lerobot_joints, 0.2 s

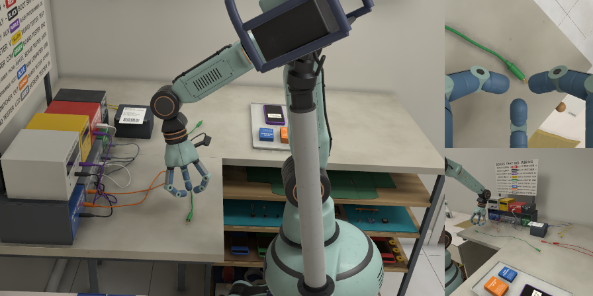R joints -17 -7 121 8 70 -105, 246 121 919, -31 10 -94, -44 87 24, 22, tips 0 -19 133, 17 9 133, -17 9 133. Torso joints 114. Base. Camera -117 1117 1683, 24 -83 -51, -95 -31 6
{"j1.pos": -17.4, "j2.pos": -7.0, "j3.pos": 121.3, "j4.pos": 7.7, "j5.pos": 69.9, "j6.pos": -104.6, "grip.pos": 16, "thumb_x.pos": 0.0, "thumb_y.pos": -19.0, "thumb_z.pos": 132.6, "index_x.pos": 16.8, "index_y.pos": 9.4, "index_z.pos": 132.7, "middle_x.pos": -16.8, "middle_y.pos": 9.5, "middle_z.pos": 132.7, "t1.pos": 114.4, "forward.pos": 0.0, "left.pos": 0.0, "turn_left.pos": 0.0}

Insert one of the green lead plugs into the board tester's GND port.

{"j1.pos": -11.0, "j2.pos": -7.2, "j3.pos": 122.7, "j4.pos": 14.7, "j5.pos": 69.4, "j6.pos": -97.1, "grip.pos": 16, "thumb_x.pos": 0.0, "thumb_y.pos": -19.2, "thumb_z.pos": 133.3, "index_x.pos": 17.0, "index_y.pos": 9.9, "index_z.pos": 132.0, "middle_x.pos": -16.7, "middle_y.pos": 9.3, "middle_z.pos": 132.3, "t1.pos": 114.4, "forward.pos": 0.1, "left.pos": 0.0, "turn_left.pos": 0.0}
